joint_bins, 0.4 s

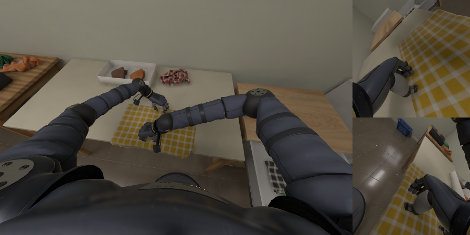R joints 74 1 -112 98 55 -36 25, 326 182 868, 0 0 -100, 4 100 0, 34, tips 15 22 124, 21 71 125, 4 71 125, -13 72 122, -28 74 110. L joints 52 34 -67 61 -80 65 99, 559 179 815, 0 -1 -100, 4 100 -1, 32, tips 15 -23 124, 21 -71 125, 4 -71 125, -13 -70 122, -27 -71 110. Torso joints 764. Base. Head 8 58. Camera 118 10 1461, 52 7 -85, 14 -99 0

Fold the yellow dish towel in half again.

128 128 128 128 128 128 128 89 128 128 128 128 128 128 128 128 128 128 128 128 128 128 128 128 127 128 127 128 128 128 43 128 132 129 128 127 128 128 128 128 128 125 128 128 124 128 128 128 128 128 128 128
